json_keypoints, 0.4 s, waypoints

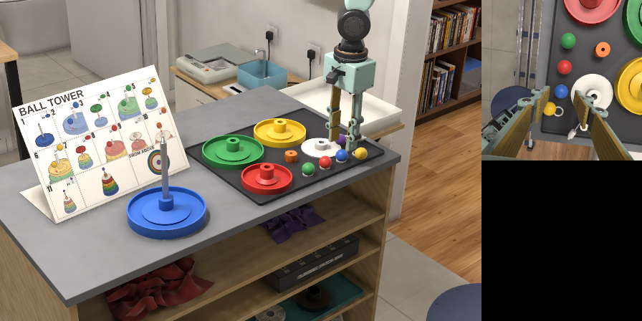R 576 -3 941, 0 0 -100, 66 -75 0, 56. Base. Camera 731 1785 1888, 6 -86 -50, -100 -8 1
{"arm": {"points": [576.5, -3.2, 1060.8, 551.2, 25.7, 940.9, 601.7, -31.1, 940.7]}, "base": [0.0, 0.0, 0.000]}

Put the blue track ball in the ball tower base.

{"arm": {"points": [573.8, -2.8, 1021.4, 547.9, 24.8, 901.4, 599.6, -30.8, 901.4]}, "base": [0.0, -0.1, 0.000]}
